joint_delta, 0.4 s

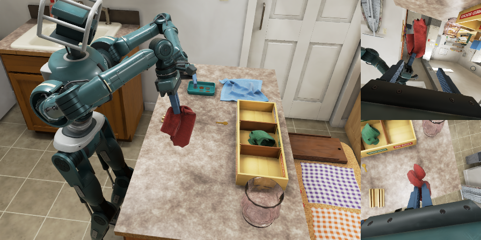R joints 128 31 -97 79 -78 102 38, 521 -189 278, 29 -11 -95, 11 -98 15, 7. L joints 117 50 -115 116 -116 -12 -142, 480 11 248, 36 -93 -1, 93 36 2, 85. Torso joints 472. Base. Camera 775 -993 900, -23 75 -62, 95 30 1

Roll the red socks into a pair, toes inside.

R551444504482505508838499 L499500500500500500499500 B500500500
